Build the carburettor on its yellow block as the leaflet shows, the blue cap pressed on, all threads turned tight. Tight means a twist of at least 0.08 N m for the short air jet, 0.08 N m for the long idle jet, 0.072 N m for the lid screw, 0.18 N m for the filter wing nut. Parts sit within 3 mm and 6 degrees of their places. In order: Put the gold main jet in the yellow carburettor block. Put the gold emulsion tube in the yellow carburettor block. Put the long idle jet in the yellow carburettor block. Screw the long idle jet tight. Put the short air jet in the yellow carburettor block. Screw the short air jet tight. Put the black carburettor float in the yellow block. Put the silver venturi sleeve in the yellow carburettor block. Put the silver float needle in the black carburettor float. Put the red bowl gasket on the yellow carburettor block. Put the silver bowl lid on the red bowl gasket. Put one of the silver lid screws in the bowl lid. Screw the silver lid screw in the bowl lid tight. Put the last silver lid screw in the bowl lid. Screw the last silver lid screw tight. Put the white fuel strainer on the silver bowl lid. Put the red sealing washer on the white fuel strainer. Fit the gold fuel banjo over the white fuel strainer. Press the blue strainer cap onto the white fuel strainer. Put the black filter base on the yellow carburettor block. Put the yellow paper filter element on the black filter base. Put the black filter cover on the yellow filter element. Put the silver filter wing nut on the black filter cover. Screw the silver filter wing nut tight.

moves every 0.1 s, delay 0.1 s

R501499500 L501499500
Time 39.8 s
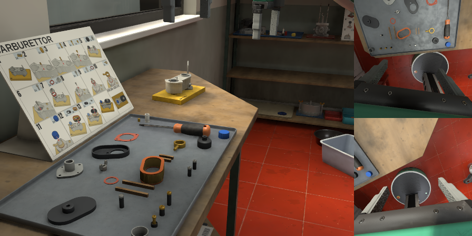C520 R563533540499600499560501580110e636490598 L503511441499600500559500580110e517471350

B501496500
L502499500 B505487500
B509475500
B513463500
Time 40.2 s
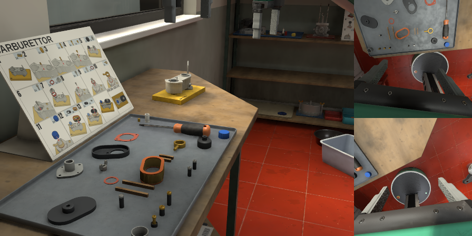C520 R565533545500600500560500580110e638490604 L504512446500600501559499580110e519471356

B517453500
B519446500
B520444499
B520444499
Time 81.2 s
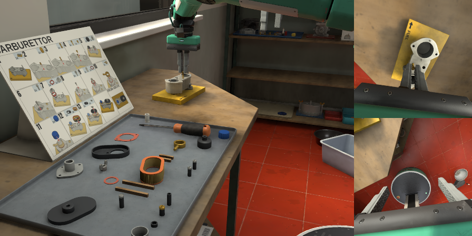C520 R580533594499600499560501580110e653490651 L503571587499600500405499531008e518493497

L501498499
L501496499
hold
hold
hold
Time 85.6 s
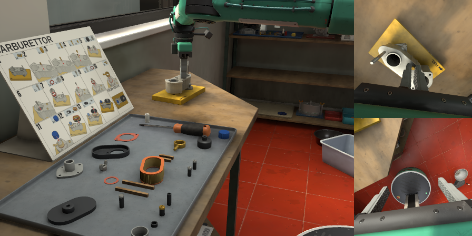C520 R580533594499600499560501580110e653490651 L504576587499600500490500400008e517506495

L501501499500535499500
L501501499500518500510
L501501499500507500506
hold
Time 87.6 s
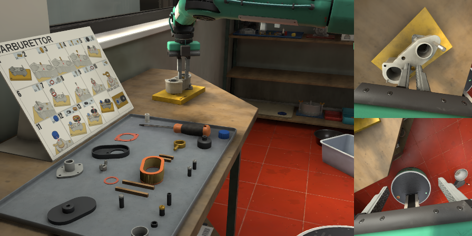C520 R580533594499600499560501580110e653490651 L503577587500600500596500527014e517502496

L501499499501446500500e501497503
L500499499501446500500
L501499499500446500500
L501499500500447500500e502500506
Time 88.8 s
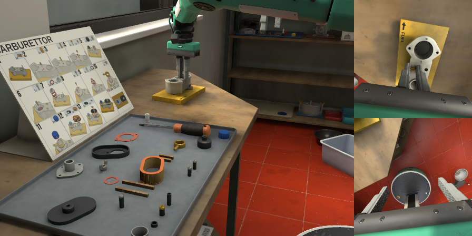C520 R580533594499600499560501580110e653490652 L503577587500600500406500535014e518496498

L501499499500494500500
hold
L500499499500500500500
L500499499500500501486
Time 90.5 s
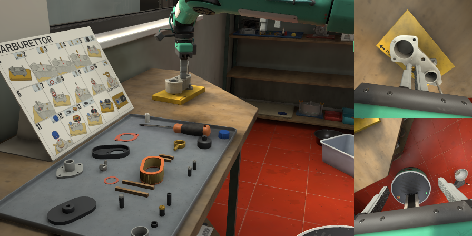C520 R580533594499600499560501580110e653491651 L503577587500600500506500600008e517500497

L501499499500553500500
L501499499500554500500
L501499499500554500500e500507501
L501499498499553500500
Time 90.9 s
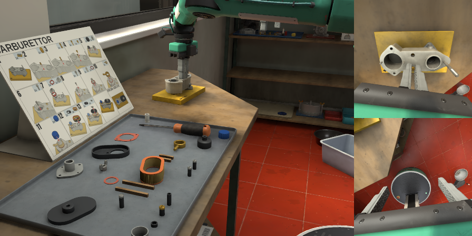C520 R580533594500600499560501580110e653490652 L503577587499600501577500564008e517502496

L501499498499553500500e501505503
L501499498500554499500
L501499498500554499500e501504502
L501499498499554500500
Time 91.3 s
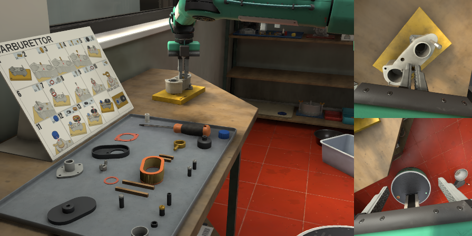C520 R580533594499600499560501580110e653491651 L503577587500600501599500487008e517503496

L501499499499553500500
L501499499500553500500e500505503
L500499498500554500500
Re500499500 L500499498500554500500e501503502
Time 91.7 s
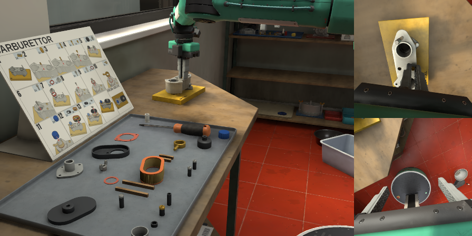C520 R580533594499600499560501580110e653489652 L504577587500600500558500419008e517505496

L500499498500554500500
L500499499500553500500
L500499499499553500500e502503504
L500499499499551500500
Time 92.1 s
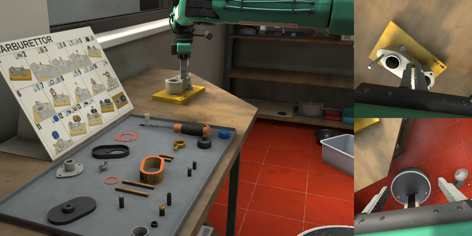C520 R580533594499600499560501580110e653489651 L504577587500600500481500402008e516506495

L500499499500535500500
L500499499500517500510
L500499499500507500506
hold
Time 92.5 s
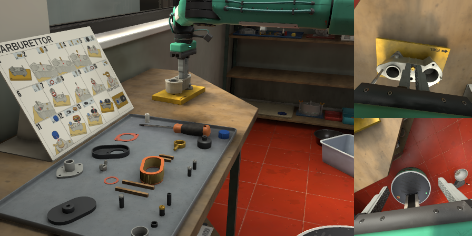C520 R580533594499600499560501580110e653490651 L503577587500600500448500415014e516507495

hold
L501499499500496500500
L501498499500477500500e502496504
L501498499500457500500
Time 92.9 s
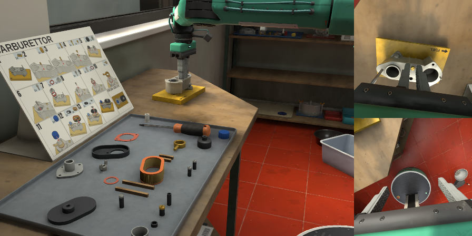C520 R580533594499600499560501580110e653490651 L503577587500600500461500408014e516506495

L501497499500448501500
L501498499500447501500e501500504
Re498504500 L501499499500446500500e502497504
L501499499500446500500
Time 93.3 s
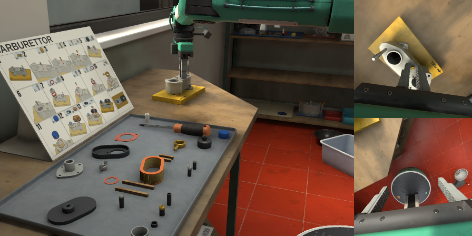C520 R580533594499600499560501580110e653490652 L503576587500600500540500408014e517504495

L501499499500447500500
L501498500500447500500e502498504
L500499499500446500500
L500498499500446501500e502496503
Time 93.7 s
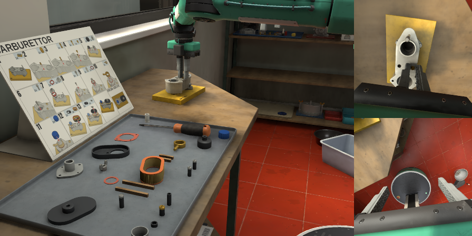C520 R580533594499600499560501580110e653490651 L504576587500600500594500467014e517504496

L500499498500447501500
L501499499500446500500
L501500499500446500500e502498504
L501499499500447500500
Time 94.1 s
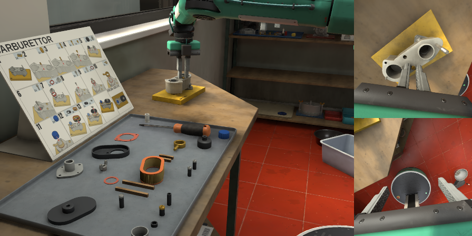C520 R580533594499600499560501580110e653490651 L503577587500600500589500546014e517502496

L501498499501447500500
L501499499501446500500e501498503
L500499499500446501500
L500499499500447501500e502497504
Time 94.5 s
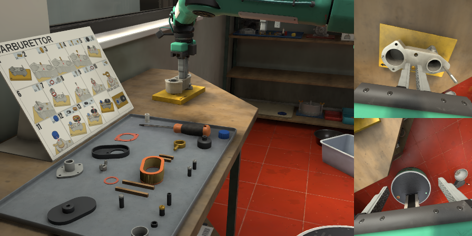C520 R580533594500600499560501580110e653490651 L503576587500600500527500596014e517500497

L501499499500447500500
L501499499500446500500e502498504
L501499499500446500500
L501499500501446501500e502496503
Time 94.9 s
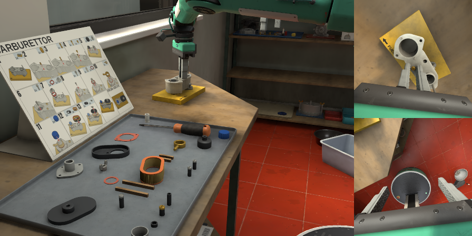C520 R580533594499600499560501580110e653490652 L503576587500600500457500590014e518499497

L501499500501447501500
L501498499500450500500e503495505
L501499499500465500500
L500499499500483500500
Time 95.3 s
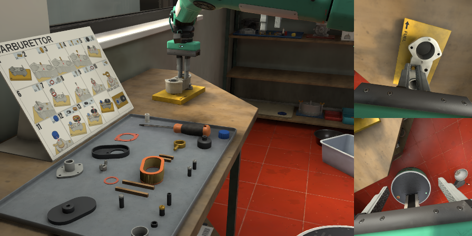C520 R580533594500600499560501580110e653490652 L504576587500600500407500536014e518496498

L500499499500494500500
L500499498500498500500
hold
L501499499500500500486
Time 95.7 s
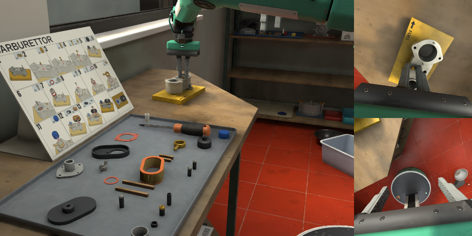C520 R580533594499600499560501580110e653490651 L503576587500600500403500526014e518496498

hold
hold
hold
hold
hold
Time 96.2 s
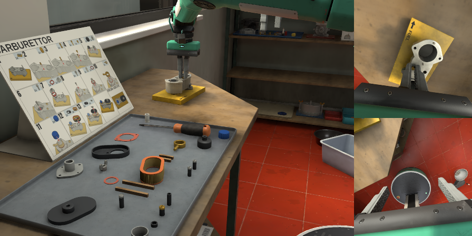C520 R580533594499600499560501580110e653490651 L503576587500600500403500526008e518496498

L501499499501523500500
L501499499501546500500e499506500
L501499499500553500500
L501499499500553500500
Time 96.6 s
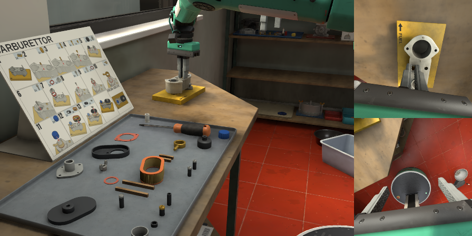C520 R580533594500600499560501580110e653490652 L503576587499600500431499573008e518497497

L501499499500553499500e500507501
L501499499500554500500
L501499499500554500500
L501499499499553500500e501506503
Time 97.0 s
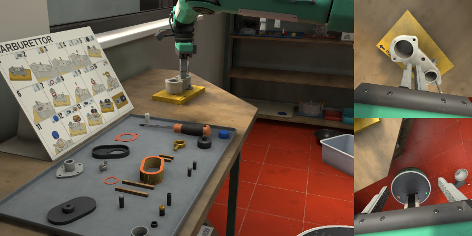C520 R580533594499600499560501580110e653490651 L503576587499600501506499600008e517500496

L501499499499554500500
L501499499499554499500
L501499498500553499500e500506502
L501499498500553500500
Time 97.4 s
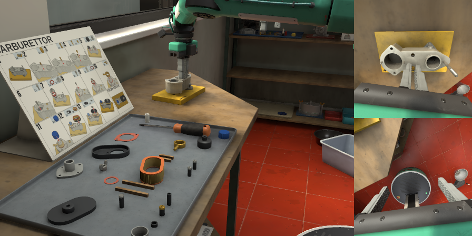C520 R580533594500600499560501580110e653490651 L503576587500600500577500564008e517502496

L501499498500553500500
L501499498500554500500e500506503
L501499498500554500500
L501499498499553500500e502504503
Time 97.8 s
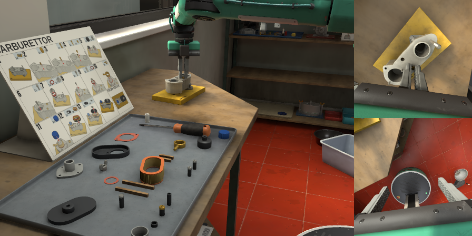C520 R580533594499600499560501580110e653490652 L503576587500600501599501487008e517503496

L501499498499553500500
L500499498499554500500e501504502
L500499498500554499500
L500499498500554500500e500505502
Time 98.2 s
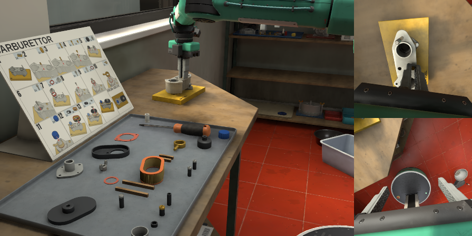C520 R580533594499600499560501580110e653490652 L504577587500600500558500419008e517505496

Re499503500 L500499498500553500500
L500499498500553500500e501502503
L500499499500554500500
L500499499500550500500
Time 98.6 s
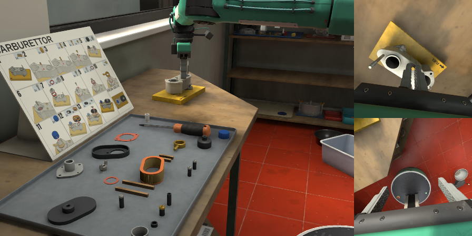C520 R580533594499600499560501580110e653491651 L504577587500600500480500402008e516506495

L500499499500535500500e501503503
L500499499500517500510
L500499499500506500506
L501499499500498500500
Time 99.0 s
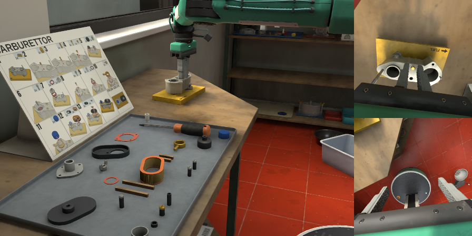C520 R580533594499600499560501580110e653490652 L503577587500600500448500414018e516506495

L501498499500479500500
Re500501500 L501498499500459501500e501498503
L501499499500450501500
L501498499500449500500e502497503
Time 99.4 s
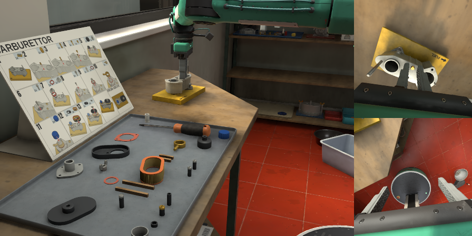C520 R580533594499600499560501580110e653490651 L504576587499600500497500400014e516506495

L500499499500449500500
L500499500500449500500
L501498499500449500500e501499504
L501499498500449501500
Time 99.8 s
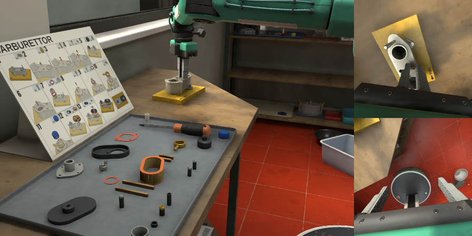C520 R580533594499600499560501580110e653490651 L503576587500600500568500427014e517504496

L501499499500449501500
L501500499500449500500e502498503
L500499500500449500500
L500498499500449501500
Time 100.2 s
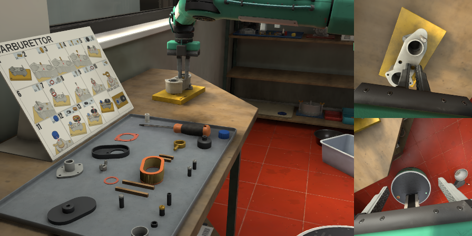C520 R580533594500600499560501580110e653491651 L503576587500600500600500497014e517503496

L501499498500449500500e501499503
L501499499501449500500
L501499499501449501500e501497504
L501500499500450500500
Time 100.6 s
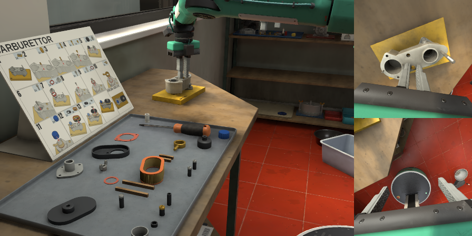C520 R580533594500600499560501580110e653490651 L504577587499600500574500568014e517501496

L500498500500449500500
L500499499500449500500e502498504
L501499499500449500500
L501498499500449501500e502497503
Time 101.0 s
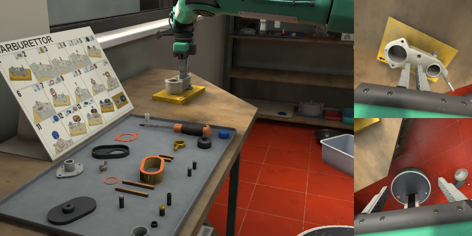C520 R580533594500600499560501580110e653490651 L503576587500600500505500600014e517500497

L501499499500449501500
L501499499501452500500e501498504
L501499499501467500500
L501498499500484500500
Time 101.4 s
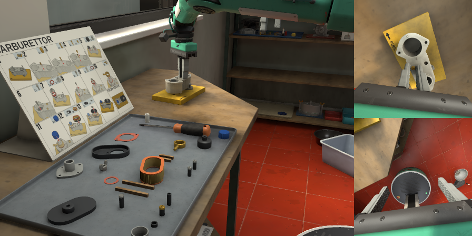C520 R580533594499600499560501580110e653490651 L503576587500600500445500583014e518498497

L501499499500494500500
hold
hold
L500499499500500500486
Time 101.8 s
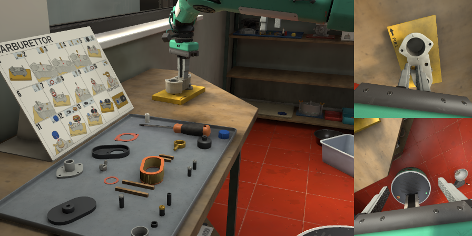C520 R580533594500600499560501580110e653490652 L504576587500600500437500578014e518498497

hold
hold
hold
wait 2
L501499499500522500500e501503503
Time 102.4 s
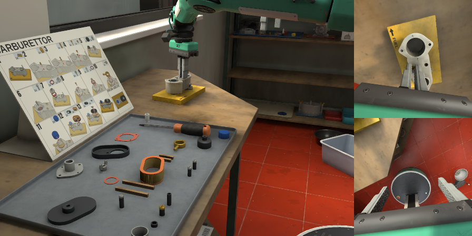C520 R580533594499600499560501580110e653490652 L503576587500600500437500578008e518498497

L501499499500544500500
L501499499500551500500e500507501
L501499499500551500500
L501499499500552500500e500507501
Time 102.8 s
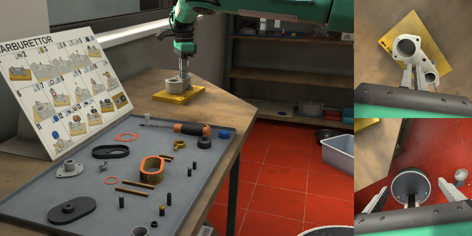C520 R580533594499600499560501580110e653490651 L503576587499600500495500600008e517500497

L501499499500552499500
L501499499500552499500e501504502
L501499499500552500500
L501499499500551500500
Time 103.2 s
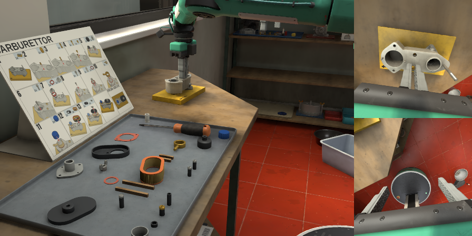C520 R580533594499600499560501580110e653490651 L503576587500600500568500574008e517501496

L501499499500551500500e500506502
L501499498500552500500
L501499498500552500500e501504503
L501499498500551500500
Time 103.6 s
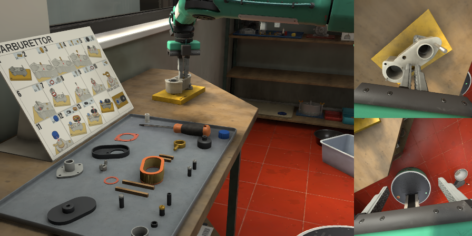C520 R580533594500600499560501580110e653490651 L503576587500600501600500504008e517503496

L501499499499551500500e501506503
L501499499499552500500
L501499499500552500500e501504503
L500499499500552499500
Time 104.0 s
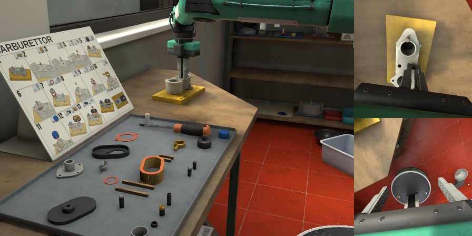C520 R580533594499600499560501580110e653489652 L504576587499600500580500439008e517504496

L500499498500550499500e501502502
L500499499500544500500
L500499499500537501500
L500499499500534500500
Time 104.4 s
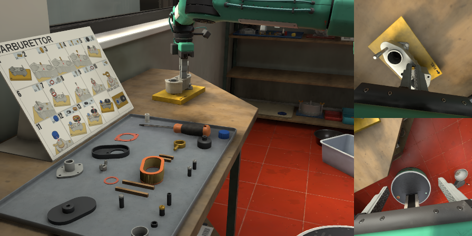C520 R580533594499600499560501580110e653491651 L504576587500600500511500401008e517505496

L500499499500534500500e500503502
L501499499500534500500
L501499499501534500500
Re499502499 L500499499500534500500e501502502
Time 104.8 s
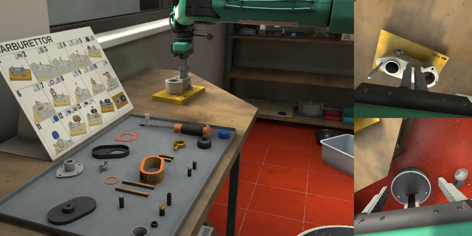C520 R580533594500600499560501580110e653490652 L504576587500600500460500408008e516507495

L500499499500534500500
L499499500500533500500
L499499500500531500500
L500499500501523500500e500501503
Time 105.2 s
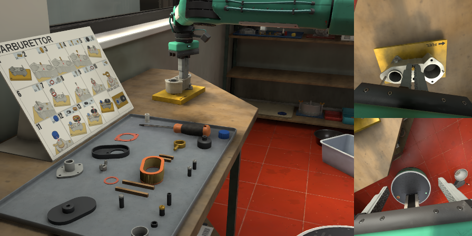C520 R580533594499600499560501580110e653489651 L504576587500600499421500439007e516507495

Re498504500 L500499500501514500500
hold
L500499500500502501500
hold
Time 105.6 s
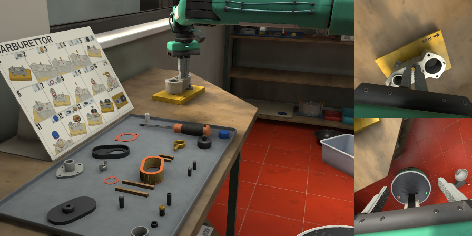C520 R580533594499600499560501580110e653490651 L504576587500600500411500455007e516507495

hold
L500499500501499500510
L500499500501499500507
hold
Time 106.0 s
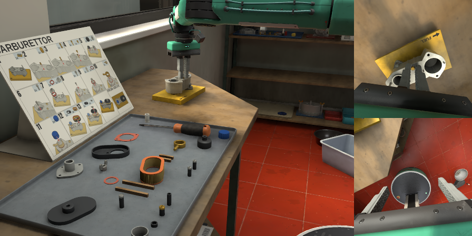C520 R580533594499600499560501580110e653490651 L503576587500600500411500455018e516507495

hold
hold
hold
L501485500
L501471500
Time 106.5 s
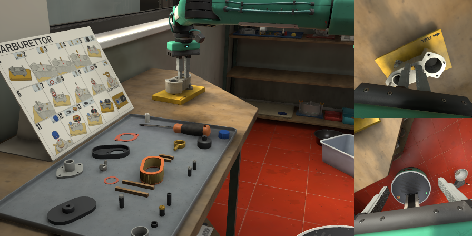C520 R580533594499600499560501580110e653490651 L503576587500600500411500455014e516506495

L501466499e501483502
L501468496500499500500e501481499
L499470484500493500500e496485487
L498475470500487500505e492488473
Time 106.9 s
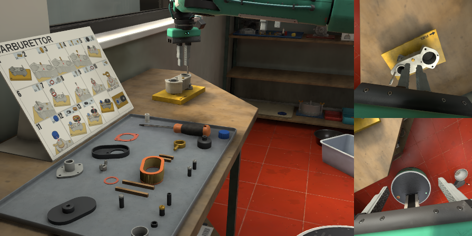C520 R580533594499600499560501580110e653490651 L504562586500600500412500453014e515498491

L497485456500484500500
L497494448499482500500
L497497445500481500500
L497499445500481500500e494497447
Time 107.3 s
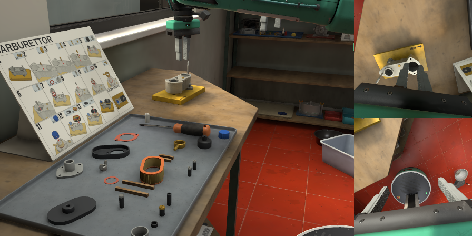C520 R580533594499600499560501580110e653491651 L502556569499600500424500435019e512495476

L498501445499482499500e497498450
L498502445499482499500e500500450
L497503445500481499500
L497503445500481500500
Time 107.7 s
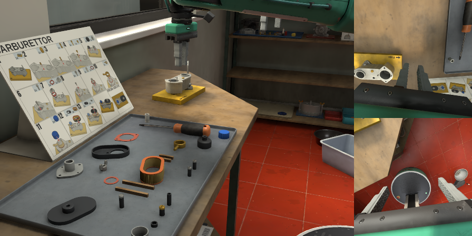C520 R580533594499600499560501580110e653490652 L501557545499600500445500417019e510494452

L497504445499482500500
L498505446499482500500
L498506447499482499500e514504452
L498506447500482499500
